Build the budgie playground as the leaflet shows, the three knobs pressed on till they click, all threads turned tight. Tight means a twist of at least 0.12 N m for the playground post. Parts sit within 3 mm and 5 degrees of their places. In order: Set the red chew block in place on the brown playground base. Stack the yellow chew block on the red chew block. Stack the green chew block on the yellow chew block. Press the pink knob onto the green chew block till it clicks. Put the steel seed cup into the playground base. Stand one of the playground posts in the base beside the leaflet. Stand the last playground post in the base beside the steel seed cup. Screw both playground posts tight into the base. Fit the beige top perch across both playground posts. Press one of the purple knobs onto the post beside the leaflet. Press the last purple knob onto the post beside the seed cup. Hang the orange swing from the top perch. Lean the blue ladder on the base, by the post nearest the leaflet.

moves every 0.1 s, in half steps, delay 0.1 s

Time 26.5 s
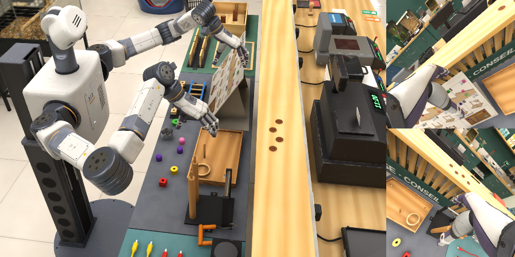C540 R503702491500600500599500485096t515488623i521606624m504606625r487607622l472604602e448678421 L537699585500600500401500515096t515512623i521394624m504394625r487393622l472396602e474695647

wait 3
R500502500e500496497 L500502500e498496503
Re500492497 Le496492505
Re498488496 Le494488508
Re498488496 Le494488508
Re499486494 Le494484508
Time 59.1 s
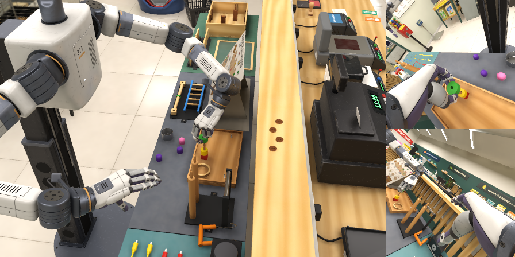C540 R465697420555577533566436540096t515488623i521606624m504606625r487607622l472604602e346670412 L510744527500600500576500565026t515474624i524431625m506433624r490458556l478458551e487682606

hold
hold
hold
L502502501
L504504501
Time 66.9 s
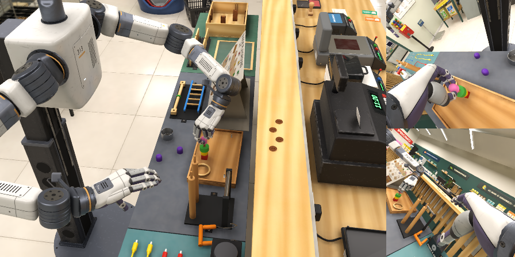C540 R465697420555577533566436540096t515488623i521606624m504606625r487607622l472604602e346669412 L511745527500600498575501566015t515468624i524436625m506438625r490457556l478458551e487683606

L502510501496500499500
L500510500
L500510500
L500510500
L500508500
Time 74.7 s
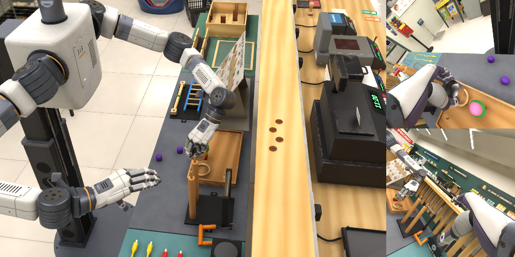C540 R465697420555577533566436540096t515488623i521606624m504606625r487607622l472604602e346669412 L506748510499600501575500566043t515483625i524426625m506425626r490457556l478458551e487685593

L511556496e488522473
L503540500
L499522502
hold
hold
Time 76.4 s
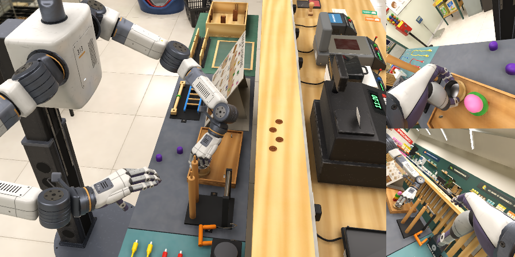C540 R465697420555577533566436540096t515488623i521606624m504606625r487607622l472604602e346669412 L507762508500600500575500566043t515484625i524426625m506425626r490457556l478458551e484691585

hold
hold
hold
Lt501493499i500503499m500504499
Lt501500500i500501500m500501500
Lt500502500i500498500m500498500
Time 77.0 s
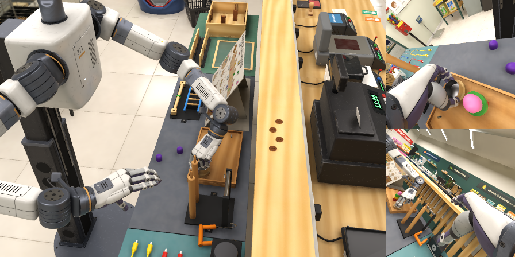C540 R465697420555577533566436540096t515488623i521606624m504606625r487607622l472604602e346669412 L507763508500600500575500566044t515484625i524425625m506425626r490457556l478458551e484691584

Lt500504500i500495500m500495500
Lt499507500i500491500m500490500r500501502l500501501
Lt500505500m500492500r501503503l501502505
Lt500502500i500496500m500496500r500502506l500501503
Lr500501504l501502505
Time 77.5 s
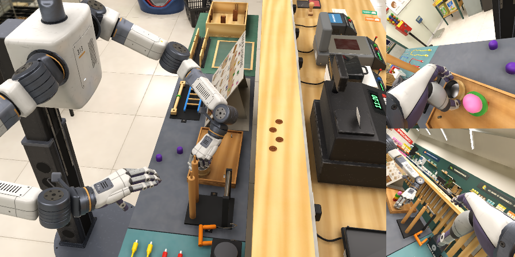C540 R465697420555577533566436540096t515488623i521606624m504606625r487607622l472604602e346669412 L507763508500600500575500566059t515491625i524417625m506417626r490459557l478459552e484691584

L500492500r500500503l501501504
L500478500r500500502
L500452500m500501499r500500502
L500424500r500500502l500500502e520464527
L501398498500498500500r500500502e523454530
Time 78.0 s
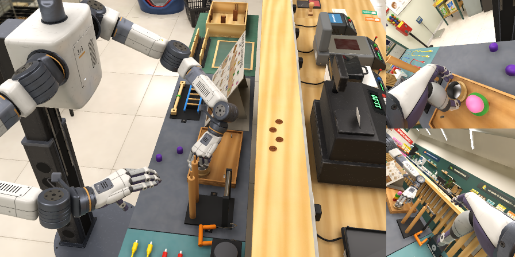C540 R465697420555577533566436540096t515488623i521606624m504606625r487607622l472604602e346669412 L507759508500600500575500566059t515490625i524417625m506416626r490460563l479461558e485690586

L501382496500494500500r500500502e523446530
L505386486500480500500t500489500i500511500m500510500r500500502e519450524
L510406473500460500500t500496500i499502500m500502500r500500501e514458521
L514432461499444502500t500497500i500503500m500503500e510470517
L518454456499440502500t500496500i500505500m500505500e507476510
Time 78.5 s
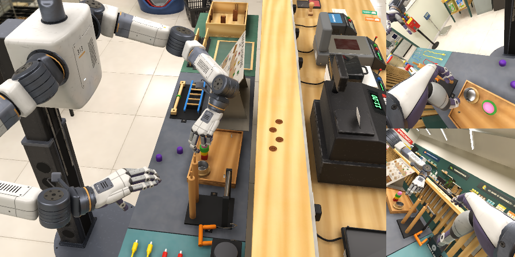C540 R465697420555577533566436540096t515488623i521606624m504606625r487607622l472604602e346669412 L508732505501600500565499576046t515484625i524423626m506423625r490460566l478461560e490678593

L515470456499440502500t500496500i500505500m500505500
L512474457500438500500t500496500i500505500m500505500
L507476458500438500500t500496499i500503500
L501476458500438500500t500490498i499506499m500504499r500499498l500500498
L495476459499438502500t500497500i500502500m500501500r500499500l501500500
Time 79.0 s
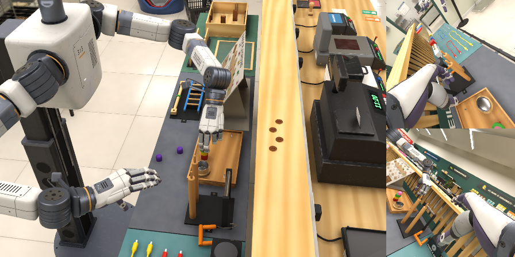C540 R465697420555577533566436540096t515488623i521606624m504606625r487607622l472604602e346670412 L512723494501600501517499599038t515480625i524427626m506427625r490460566l479461560e491672594

L490476460499438502500t500501500i500499500m500499500r500500501
L483476460500438500500t500504501m500498501l500500501e506462479
L476474462498438499500i500498500
L472476464500438500500
L470476463499438502500
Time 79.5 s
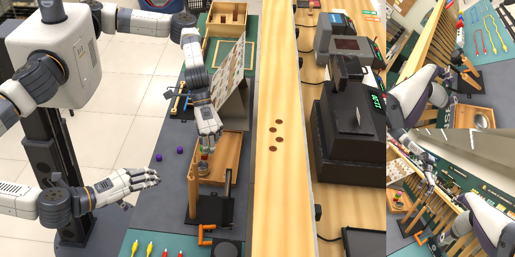C540 R465697420555577533566436540096t515488623i521606624m504606625r487607622l472604602e346670411 L508716483501600500459500591036t515479624i524428625m506427625r490460566l478461560e493663587

L472478464500442500500
L474486468500448500500
L480498477500460500500
L488512486500476500500
L494516495500488500500
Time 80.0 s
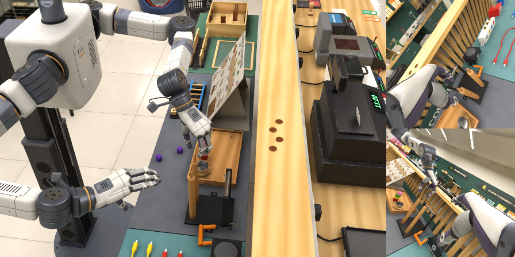C540 R465697420555577533566436540096t515488623i521606624m504606625r487607622l472604602e346670411 L502713476500600500425500567037t515479625i524428625m506427625r490460566l478461560e492662576

hold
L502502501
hold
hold
hold
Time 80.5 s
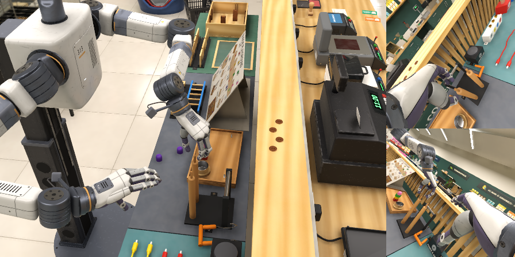C540 R465697420555577533566436540096t515488623i521606624m504606625r487607622l472604602e346670412 L502715475500600500422500563036t515479625i524428625m506427625r490460566l478461560e491663574

L500518500e500500500
L500536500e498510499
L500550500
L501552498
L500548500
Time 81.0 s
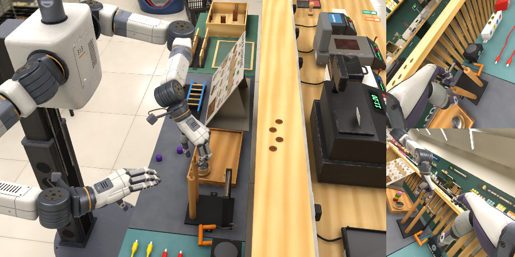C540 R465697420555577533566436540096t515488623i521606624m504606625r487607622l472604602e346670412 L502722475500600500422500563036t515479625i524428625m506427625r490460566l478461560e491665574

L500538500499502502500t500493500i500506500m500506500
L500522500t500487500i500512500m500512500
L502508501500500500500i500512500m500513500
Lt500495499i500502499m500503499r500500499
Lt501489496i499504498m500504497r500500497l501500498
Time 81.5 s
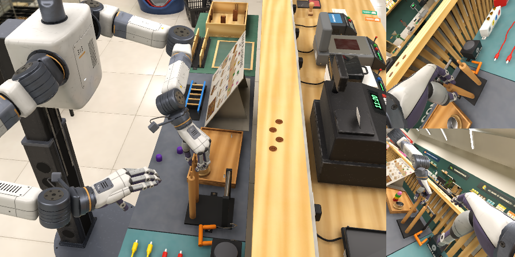C540 R465697420555577533566436540096t515488623i521606624m504606625r487607622l472604602e346670412 L502728475500600500422500563017t515469625i524438626m507438626r490460566l478461560e490670574

Lt502482493i499507497m499506496
L500498500t502482494i499509498m499509497r500500497l501500497
L500486500t501484495m499509497r500500497
L502470504i498510497r500500497l501500497
L508454519500498500500r500500497
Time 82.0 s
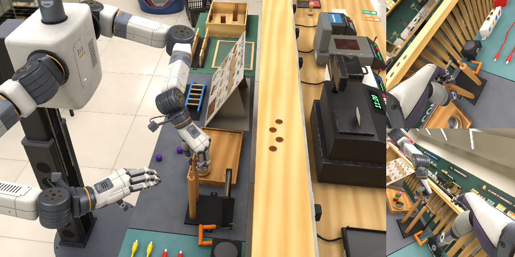C540 R465697420555577533566436540096t515488623i521606624m504606625r487607622l472604602e346670412 L502727475500600500422500563014t515466624i524437625m506438625r490460562l479461556e490670574

L520446540500494500500t501483494r500500497l500500498
L535454571500492500500l500500498e515468566
L545468596500490500500r500499497l500500498e513474590
L551476613500488500500e508480603
L552478614500486500500l500499498e501484606
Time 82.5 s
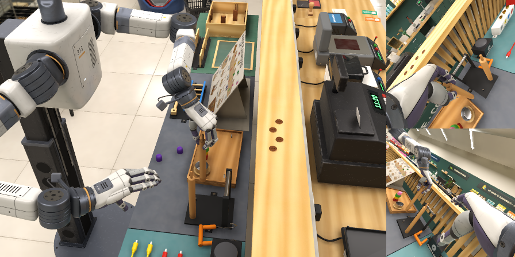C540 R465697420555577533566436540096t515488623i521606624m504606625r487607622l472604602e346669412 L511716494500600500418500557014t515467624i524438625m505438625r491460558l479460553e493663592

L553482612502486501500e495486601
L550488610502488501500r499499499e488488596
L550494610502488501500e482492594
L552500611500488500500r499498499l500499499e477492590
L552506611500488500500
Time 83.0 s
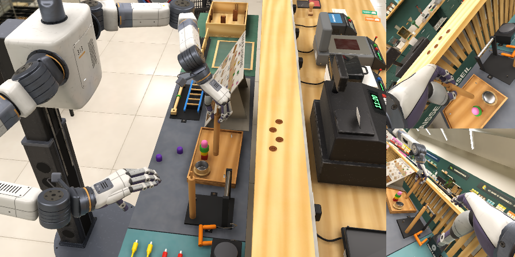C540 R465697420555577533566436540096t515488623i521606624m504606625r487607622l472604602e346670412 L523713520500600500412500548014t515467624i524438625m505438625r490459556l479459551e491660613

L552510611500486500500
L552514611500486500500
L551516608500488500500e463498572
L544518595500490500500
L535520576500490500500
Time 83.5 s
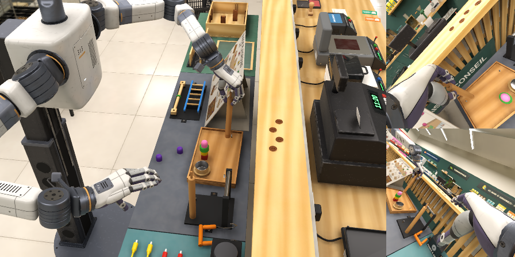C540 R465697420555577533566436540096t515488623i521606624m504606625r487607622l472604602e346670412 L536716548500600499408500538014t515467624i524438625m505438625r490457556l478459551e483660634

L523524547
L510524520
L502516504
hold
hold
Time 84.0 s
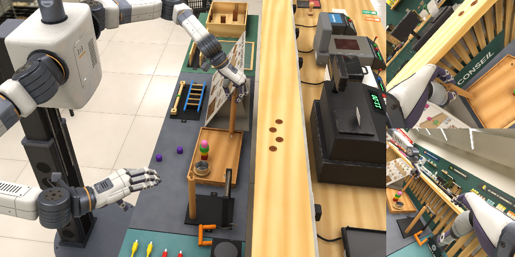C540 R465697420555577533566436540096t515488623i521606624m504606625r487607622l472604602e346669412 L540721557500600499406500535014t515467624i524438625m505438625r490457556l478459551e479662640

hold
hold
L500502497
L501504496
L502504497
L501502498
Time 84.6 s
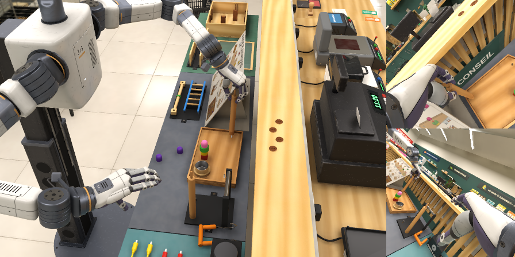C540 R465697420555577533566436540096t515488623i521606624m504606625r487607622l472604602e346669412 L540721557500600500406500535014t515467624i524438625m505438625r490457556l478459551e479662639

L501502498
L500506500
L500508500
L500510500
L500510500
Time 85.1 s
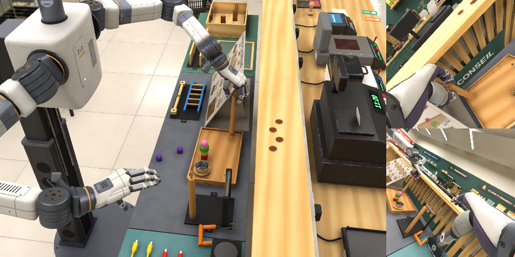C540 R465697420555577533566436540096t515488623i521606624m504606625r487607622l472604602e346669412 L540723556500600500406500535014t515467624i524438625m505438625r490457556l478459551e479663639

L496510502
L495510504
L495510504
L498508503
L500500500
